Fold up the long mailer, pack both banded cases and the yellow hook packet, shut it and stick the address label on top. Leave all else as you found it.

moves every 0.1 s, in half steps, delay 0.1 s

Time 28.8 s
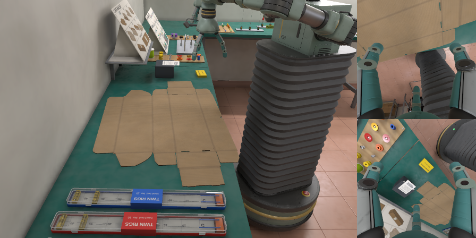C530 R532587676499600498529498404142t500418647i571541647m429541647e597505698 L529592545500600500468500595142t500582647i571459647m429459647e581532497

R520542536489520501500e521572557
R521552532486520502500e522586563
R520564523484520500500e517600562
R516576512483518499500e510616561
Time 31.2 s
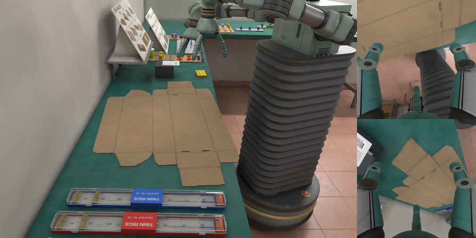C530 R512618614483595475535482408142t500418647i571541647m429541647e557571691 L529592545500600500468500595142t500582647i571459647m429459647e581532497

R498490486
hold
hold
hold
hold
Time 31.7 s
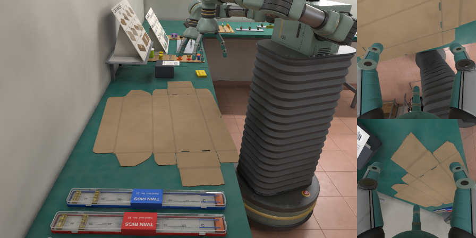C530 R512617612482595475536483408142t500418647i571541647m429541647e555570688 L529592545500600500468500595142t500582647i571459647m429459647e581532497

hold
R504496498
R505494497
hold
hold
R504496498
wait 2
Rt500506500i495497500m505497500 L515508468502462497500t500494500i495503500m505503500
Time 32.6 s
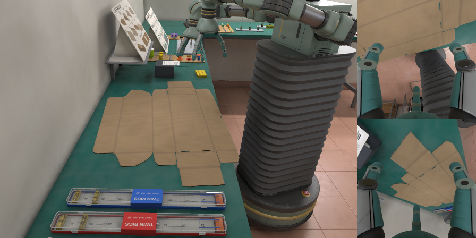C530 R512616612482595475536483408142t500418647i571541647m429541647e555570688 L529592545500600500468500595142t500582647i571459647m429459647e581532497

Rt500512500i490494500m510494500 L528518438505424494500t500488500i489506500m511506500
Rt500511500i490494500m510494500 L541528410507390491500t500488500i490506500m510506500
Rt500509499i491495499m509495499 L546532396507374488500t500491500i491505500m509505500
Rt500506500i491495500m509495500 L549534393508370486500t500494500i491506500m509506500
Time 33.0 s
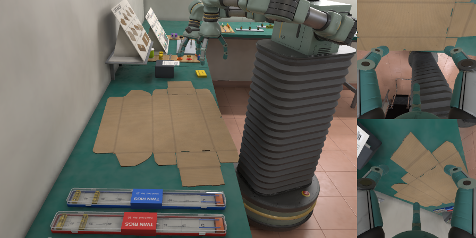C530 R512616612482595475536483408124t500430647i560535647m440535647e555570688 L532595537503600503436500577124t500570647i561465647m439465647e583534490

Rt500505500i490495500m510495500 L548534395508368486500t500495500i490506500m510506500
Rt500506500i490494500m510494500 L548534395508368486500t500495500i490505500m510505500
Rt500507500i490494500m510494500 L548534395507366488500t500493500i490505500m510505500
Rt500508500i490494500m510494500 L549534393510366490500t500492500i490506500m510506500
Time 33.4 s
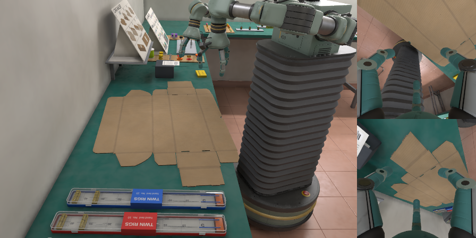C530 R512616612482595475536483408101t500437647i549528647m451528647e555570688 L539600521505599510402503519102t500563647i549471647m451471647e591541474

Rt500508500i490494499m510494499 L550534394511366493500t500492500i490506500m510506500
Rt500508500i490494495m510494495 L550534394512368497500t500492500i490506496m510506496
Rt500508500i490494491m510494491 L550534394513368500500t500492500i490506491m510506491
R504498501500502500500t500509500i488493487m512493487 L550534394513368503500t500492499i489506487m511506487
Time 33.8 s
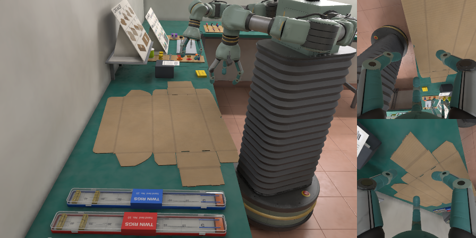C530 R512616612482595475536483408075t500447647i536521644m464521644e555570688 L546605505499598518412507452076t500553647i537479645m463479645e604550459

Rt500511495i490494490m510494490 L550534394513366506500t500490496i490506489m510506489
Rt500512492i492495495m508495495 L551534397513366506500t500488492i492505494m508505494
R503496500t500512488i497499498m503499498 L549534399515366507500t500488490i497502498m503502498
Rt500513490i498499499m502499499 L549534399514368508500t500487490i497502500m503502500
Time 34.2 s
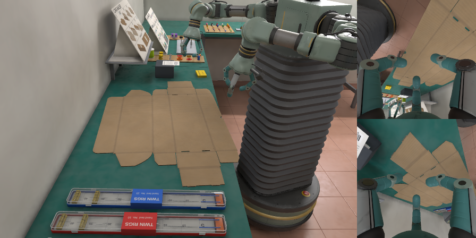C530 R512616612481595475536483408047t500461641i525514633m475514633e555570688 L552611490483597518462511408049t500539641i525486633m475486633e622559447

Rt500510494i499499500m501499500 L547532405512374507500t500490493i498501500m502501500
Rt500504501i497498499m503498499 L536522429509406505500t500494499i497502499m503502499
Rt500501503i489494495m511494495 L522512459i490506495m510506495
Rt500495501i500500501m500500501 Lt500504501i500500499m500500499
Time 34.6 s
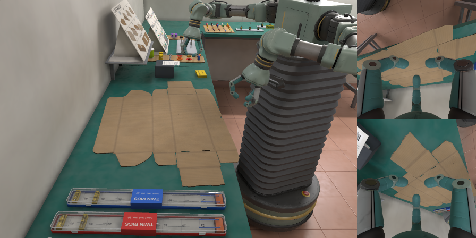C530 R512616612481595475536483408037t500472635i522513632m478513632e555570688 L559616476471595510521516404037t500528634i522487632m478487632e639565441

Rt500500497i502501501m498501501 L504498495500490500500t500501498i502499501m498499501
Rt500503497 L503498500500496500500t500498497
Rt500504498 Lt500496498
hold
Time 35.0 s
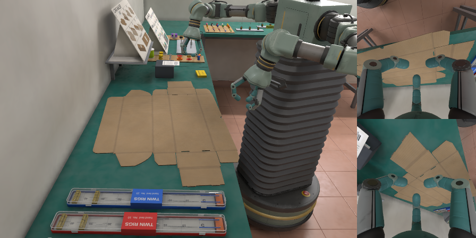C530 R512616612481595475536483408036t500472633i522513632m478513632e555570688 L559616475470595508528517405037t500528633i522487632m478487632e641565440

Lt500499500
hold
R503498502 L502496501
R502498504 L503496502
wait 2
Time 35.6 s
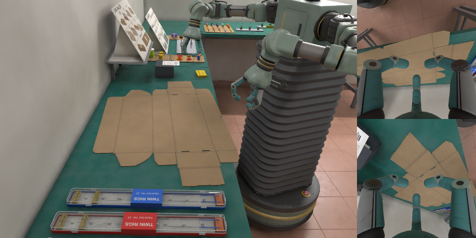C530 R512616612481595475536483408036t500473633i522513632m478513632e555570688 L559616475470595508528517405036t500526632i523487632m477487632e641565440

R502498501
L503496500
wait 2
B501503498
B503511492
B507522484
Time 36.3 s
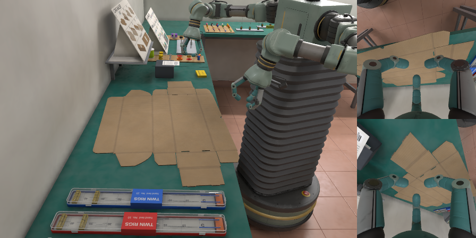C530 R512616612481595475536483408036t500473633i522513632m478513632e556570688 L559616475470595508528517405036t500526632i523487632m477487632e641565440

B511534475
B515545468
B519554462
B521560457
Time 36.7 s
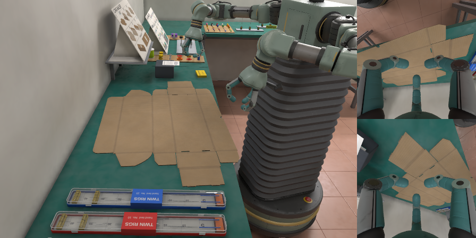C530 R514616609480595476530483406036t500473633i522513632m478513632e562570681 L553616468471595510522517404036t500526632i523487632m477487632e632565428

B522564454
B522565453
B523563454
B521559457
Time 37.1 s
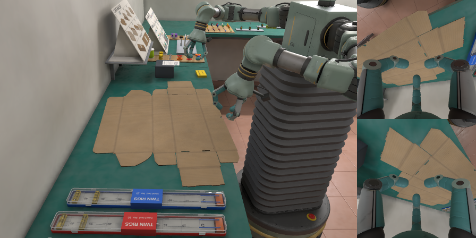C530 R518616598477595479517483403036t500473633i522513632m478513632e575570665 L538616454472595514509517402036t500526632i523487632m477487632e611565405

B519554461
B515546467
B512536473
B508525482
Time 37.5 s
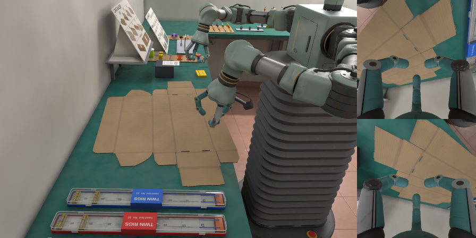C530 R519616589475595482506484402036t500473633i522513632m478513632e584570650 L523616444474595517498517402036t500526632i523487632m477487632e591565387

B504513491
hold
hold
hold
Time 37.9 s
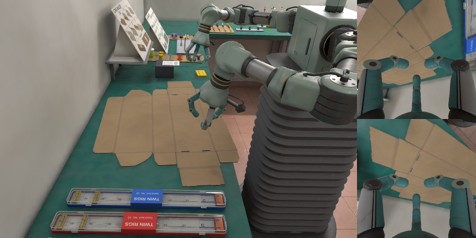C530 R520616587474595483503483401036t500473633i522513632m478513632e587570645 L519616441475595518495517402036t500526632i523487632m477487632e584565382

hold
hold
hold
hold
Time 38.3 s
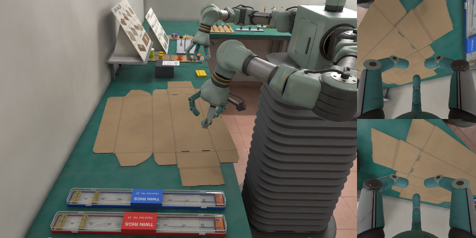C530 R520616588474595483503483401036t500473633i522513632m478513632e586570645 L519616442475595518495517402036t500526632i523487632m477487632e584565382

hold
hold
R456528511493494502500 L473530499506498502500
R410558518489488504500 L441566497513496506500
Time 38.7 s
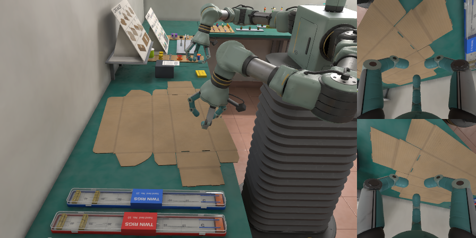C530 R520616587474595483503483401036t500473633i522513632m478513632e586570645 L519616442475595518495517402036t500526632i523487632m477487632e584565382

R368586525483484505500 L414598493519494508500
R350598529482482506500 L402612491521494509500
R351604530481484508500 L409612492519494508500
R364606527483486509500 L422610492515494507500
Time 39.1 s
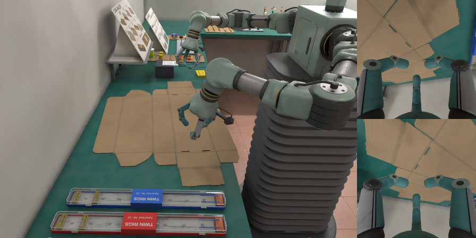C530 R504626590475593475510476403036t500473633i522513632m478513632e580576640 L508627442472593525496525403036t500526632i523487632m477487632e582573385

R394610521487490507500 L441604494
R424610512 L457596496
R458584505 L474568497
L487540500
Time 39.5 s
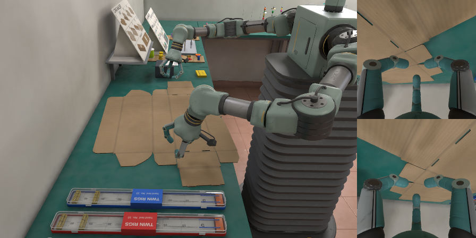C530 R486643593474590465517469407036t500473633i522513632m478513632e570585629 L497644441469590530498531405036t500526632i523487632m477487632e578582390

hold
hold
L503498500
hold
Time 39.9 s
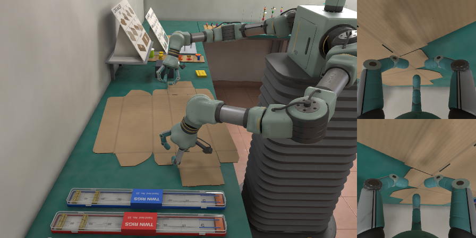C530 R483649593474590465518469407036t500473633i522513632m478513632e568588625 L495649441469590530498531405036t500526632i523487632m477487632e577585392

hold
hold
R502520497 L500522500
R502542494 L500542500500500503500
R506548492 L503548502
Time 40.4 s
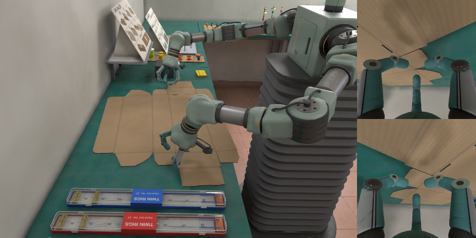C530 R483649593473590465518469407036t500473633i522513632m478513632e568588625 L495649441468590530498531405036t500526632i523487632m477487632e577585392

R511538493 L506538505
R517522491502498501500 L514522511
R525510491 L519510515500502500500
R532504502500502500500 L515502522500504500500
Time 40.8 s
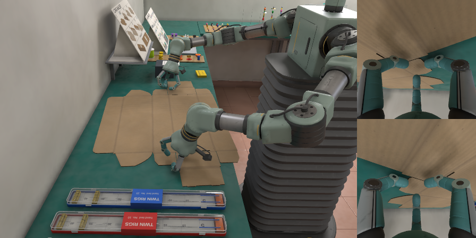C530 R483656592473590465518469407036t500473633i522513632m478513632e569592623 L496656441468590530498531405036t500526632i523487632m477487632e577589393

R537500514500506500500 L509500527500506500500
R540498527500508500500 L501498531500506500500
R541498532500508500500 L497498533500508500500
R541498535500508500500 L496498535500508500500
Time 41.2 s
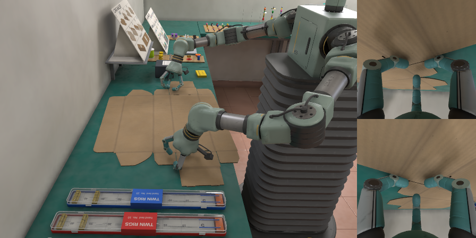C530 R488657593473590466516469406036t500474632i522513632m478513632e573593628 L497657445468590531495531405036t500526632i523487632m477487632e577590393

R540498537500508500500 L496498535500510500500
R541498535500508500500 L494498536500510500500
R540498534500508500500 L494498533500508500500
R530498524 L496498525500506500500t500500501
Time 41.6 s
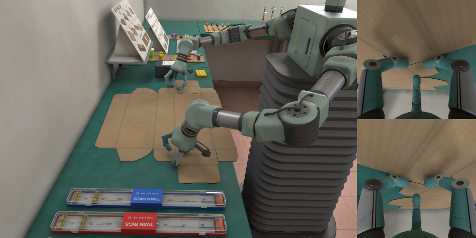C530 R494657598471590467512470405036t500474632i522513632m478513632e579592634 L496657450470590532491531405036t500526632i523487632m477487632e574590396

hold
R509498505498502499500
R504498501
Rt500499500
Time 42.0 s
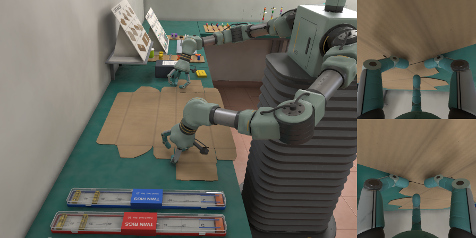C530 R497657602470590468510470405036t500474632i522513632m478513632e583592637 L496657453471590533489531405036t500526633i523487632m477487632e572590398

Rt500499501
R501498498 L502492504500502500500t500505500i504498500m496497500
R495494496504502495500 L500460510496514502500t500511505i511493508m489493508e483474505
R487490494507502491500 L498428519489530501500t500520512i511493511m489493511e469450511
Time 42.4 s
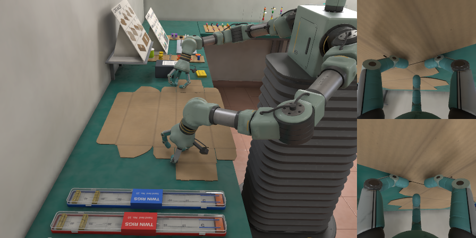C530 R497657602471590468509469405036t500474632i522513632m478513632e583592637 L496657453471590533488531406040t500528633i524486633m476486633e572590398

R470488496512504482500t500498501 L506420541482552504500t500514512e458442521
R460488499514504476500t500499500 L517436562475570503500t500505507i506497506m494497506e447444537
R464490500513504477500t500500499 L528456581469582504500t500500503
R477492500t500501499 L532466592468588502500t500499500
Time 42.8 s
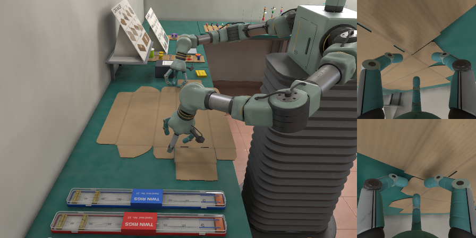C530 R493656601479594473505474404037t500472633i522513632m478513632e576590632 L496647459478593531464522409068t500543646i536479644m464479644e568583399

L534470599466590504500t500499499
L534474606466590504500t500500499
L530482620466590504500
L523490635466590504500
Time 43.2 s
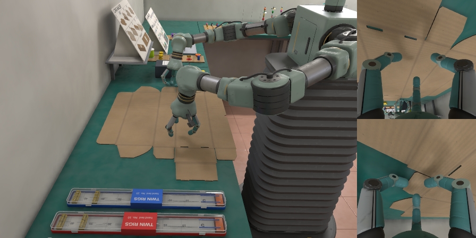C530 R491656602483596476503476403036t500473632i522513632m478513632e570588627 L501643474489597522426507433070t500542645i537479645m463479645e558576409

L515500655466590504500
L508510667466588504500
L507526666469582504500
L506540647475572503500
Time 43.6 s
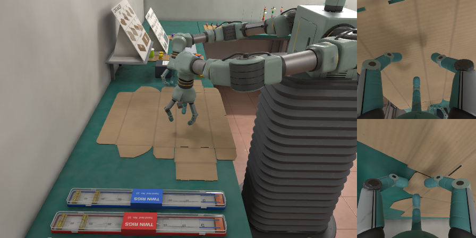C530 R491656602483596476503476403036t500473632i522513632m478513632e570588627 L503644496494599508404497474070t500543645i537479645m463479645e547571431

L506556602483550502500
L504562557490528503500
L502560520
L502548504
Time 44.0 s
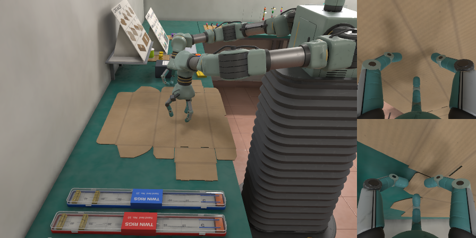C530 R491656602483596476503476403036t500473632i522513632m478513632e570588627 L503652512495600500400495500070t500543645i537479645m463479645e543572453

L503532500
hold
hold
hold
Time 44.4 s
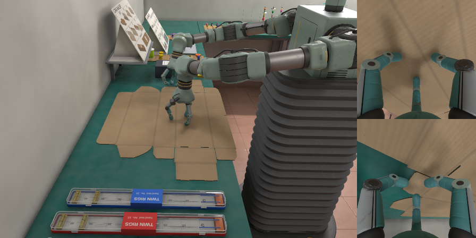C530 R491655602483596476503476403036t500473632i522513632m478513632e570588627 L503655513494600500400494501070t500543645i538479645m463479645e543576456

L502512497
Li498499501m499500501
Lm498500502
Li497499502
hold
R500496497
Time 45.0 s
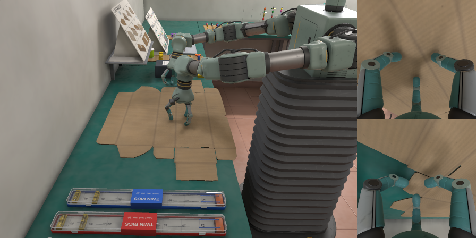C530 R491656602483596476503476403036t500473632i522513632m478513632e570588627 L503655513495600500400495502070t500543645i538479645m463479645e543576456

Lm498499502
hold
Li497500501
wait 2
R504506498
R505512497
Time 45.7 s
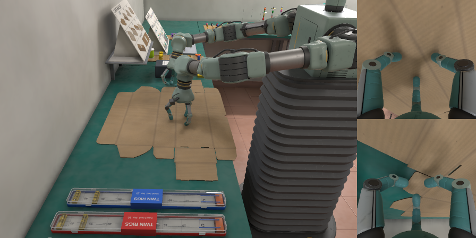C530 R491656602483596476503476403036t500473632i522513632m478513632e570588627 L503655513495600500400495502070t500543645i538478646m463478646e543576456

R505516494 Lm497500502
R503514490 Li496500501
R501508486 Lm497500501
R501504483
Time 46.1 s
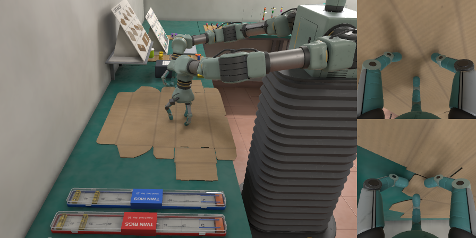C530 R491658601483596476503476403036t500473632i522513632m478513632e570589626 L503655513495600500400495502070t500543645i538478646m463478646e543576456

R501500483
R502500484
Rt500501501 Lm497499501
Li496500500
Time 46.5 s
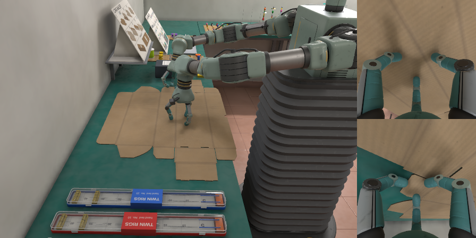C530 R491658600483596477503477403037t500472632i522513632m478513632e570589626 L503655513495600500400495502070t500543645i537479646m463479646e543576456

hold
R501502488t500504500
hold
Rt500505500
R501502488497498500500 Lm496499501
R502494491488498503500
R503488492479496504500t500505499
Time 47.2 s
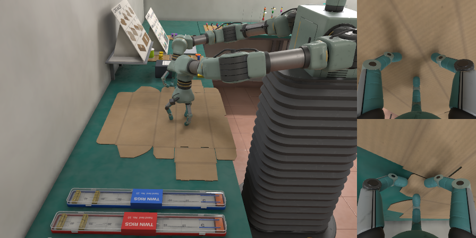C530 R491658600483596477503477403037t500472633i522513632m478513632e570589626 L503655513495600500400495502070t500543645i538478646m463479645e543576456

R503478492468494505500t500506499
R503472492464492507500
R503462490461492507500t500507497 Li496500500
R502458484465492508500t500508496
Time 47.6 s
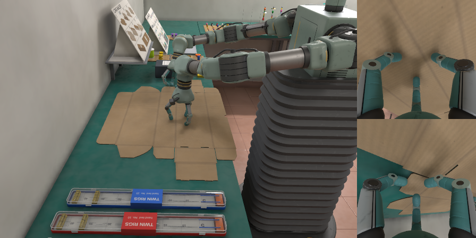C530 R491656600481592466505466406038t500471635i522513632m478513632e572590628 L503655513495600500400495502070t500543645i537478645m463478645e543576456

R503454477473492509500
R503452467483494509500t500508496
R503452454494498508500
R503454444501500506500t500506499
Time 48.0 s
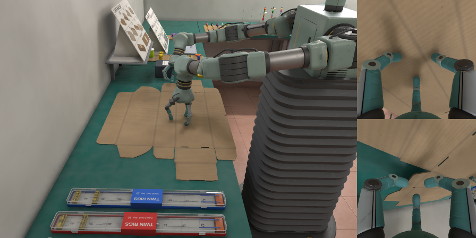C530 R491649599479585452510453412036t500474631i522513632m478513632e574590630 L503655513495600500400495502070t500543645i538478645m463478645e543576456

R502458436506502502500
R500460439513504503500t500497502
R499468433519506502500t500495502 Lm497500502
R499482428526506500500t500495502
